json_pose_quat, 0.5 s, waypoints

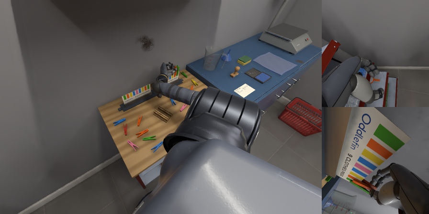R 401 -732 139, -40 -91 -6, 91 -40 6, 7, tips 15 37 123, 24 59 125, 6 59 124, -10 43 56, -22 42 51. L 551 350 211, 0 0 -100, -98 -19 0, 36, tips 15 -21 124, 24 -72 125, 6 -73 125, -10 -40 66, -21 -39 60. Base. Head -58 52. Camera 90 -64 663, 33 -53 -79, -85 -53 0
{"right": {"position": [0.401, -0.732, 0.139], "rotation": [0.391, 0.620, 0.381, -0.563], "gripper": 0.007, "thumb": [0.015, 0.037, 0.123], "index": [0.024, 0.059, 0.125], "middle": [0.006, 0.059, 0.124], "ring": [-0.010, 0.043, 0.056], "little": [-0.022, 0.042, 0.051]}, "left": {"position": [0.551, 0.350, 0.211], "rotation": [0.000, -0.772, 0.636, -0.002], "gripper": 0.036, "thumb": [0.015, -0.021, 0.124], "index": [0.024, -0.072, 0.125], "middle": [0.006, -0.073, 0.125], "ring": [-0.010, -0.040, 0.066], "little": [-0.021, -0.039, 0.060]}, "base": [0.000, 0.000, 0.000], "head": [-1.015, 0.903]}

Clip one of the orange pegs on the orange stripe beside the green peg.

{"right": {"position": [0.400, -0.733, 0.140], "gripper": 0.000, "thumb": [0.019, 0.055, 0.116], "index": [0.022, 0.048, 0.121], "middle": [0.005, 0.051, 0.121], "ring": [-0.011, 0.043, 0.055]}, "left": {"ring": [-0.010, -0.041, 0.066], "little": [-0.021, -0.040, 0.060]}}
